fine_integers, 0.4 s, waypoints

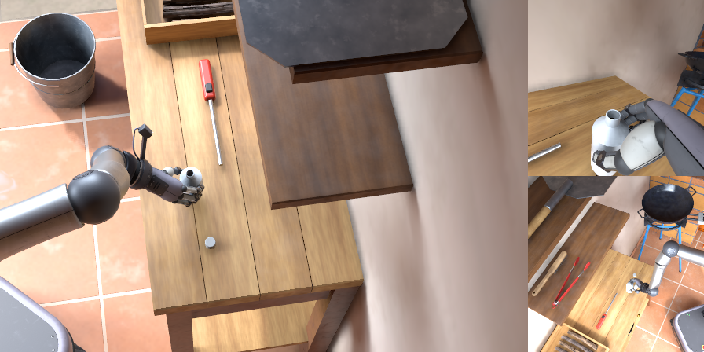R 540 -327 82, 68 -13 -72, -19 -98 0, 40, tips 13 14 104, 18 67 105, 3 65 106, -11 62 102. Camera -60 -825 1789, 37 20 -91, 58 -81 6
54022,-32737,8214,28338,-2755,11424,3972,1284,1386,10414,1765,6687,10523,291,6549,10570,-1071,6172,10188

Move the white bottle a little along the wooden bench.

51981,-32071,6113,28593,-2005,11498,2507,1301,3039,10109,1717,5931,10409,352,5795,10413,-1029,6044,10120
